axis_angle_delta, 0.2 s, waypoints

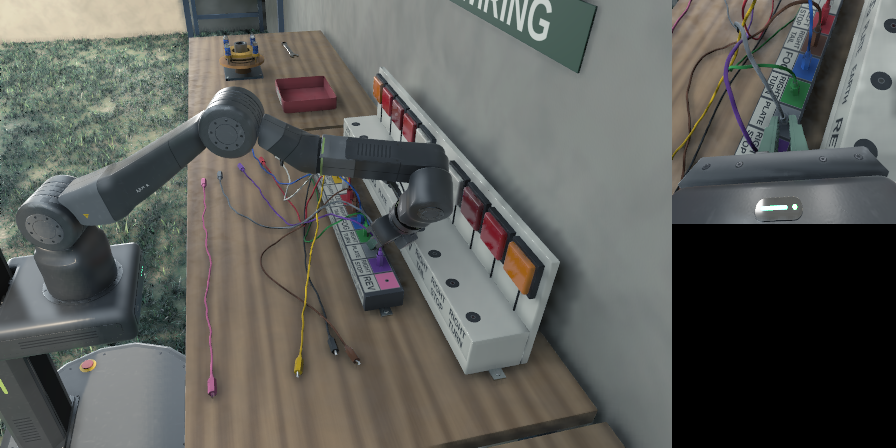R 694 -143 847, -24 54 -81, 91 42 0, 13. Base. Camera 407 -982 1520, 19 79 -58, 97 -23 0

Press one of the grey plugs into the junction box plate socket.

position: 0.0 -0.1 -1.3; rotation: -0.99 0.12 -0.10 0.3; gripper: 0.0
base: 0.0 0.0 0.0
